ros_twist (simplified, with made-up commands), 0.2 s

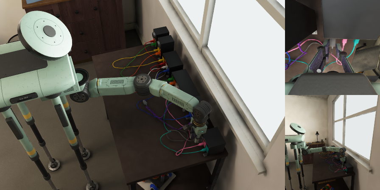R 748 -435 68, -3 -1 -100, -1 -100 1, 19. Base. Camera 239 -1173 1483, 18 61 -77, 95 -32 -3

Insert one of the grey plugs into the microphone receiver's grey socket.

twist: {linear: {x: 0.022, y: 0.000, z: -0.001}, angular: {x: 0.00, y: 0.00, z: 0.00}}
gripper: {position: 0.000}
cmd_vel: {linear: {x: 0.000, y: 0.000}, angular: {z: 0.00}}
